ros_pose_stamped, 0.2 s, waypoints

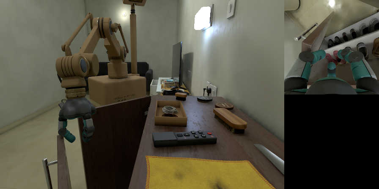R 634 -475 775, 20 -5 -98, 24 97 1, 34, tips 0 -28 119, 24 14 120, -24 14 120. Camera 1115 -592 1027, -77 59 -26, 61 79 -1
pose: {position: {x: 0.6340, y: -0.4748, z: 0.7748}, orientation: {x: 0.120, y: 0.987, z: -0.010, w: 0.105}}
gripper: {position: 0.0345}
thumb: {thumb_x: 0.0000, thumb_y: -0.0275, thumb_z: 0.1195}
index: {index_x: 0.0241, index_y: 0.0139, index_z: 0.1197}
middle: {middle_x: -0.0239, middle_y: 0.0138, middle_z: 0.1198}

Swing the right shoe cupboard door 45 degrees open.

pose: {position: {x: 0.6255, y: -0.5117, z: 0.7751}, orientation: {x: 0.120, y: 0.985, z: -0.006, w: 0.125}}
gripper: {position: 0.0356}
thumb: {thumb_x: 0.0000, thumb_y: -0.0277, thumb_z: 0.1188}
index: {index_x: 0.0249, index_y: 0.0141, index_z: 0.1197}
middle: {middle_x: -0.0240, middle_y: 0.0134, middle_z: 0.1198}
